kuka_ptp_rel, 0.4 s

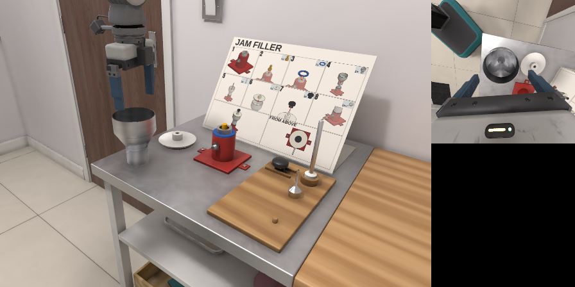R joints -37 24 110 1 45 73, 451 300 1019, 0 1 -100, 58 81 1, 110. Torso joints 555. Camera 455 -395 1241, 24 86 -45, 97 -25 3

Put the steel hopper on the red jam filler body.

PTP_REL {A1 -0.40, A2 1.21, A3 0.64, A4 -0.71, A5 -1.40, A6 -3.49}
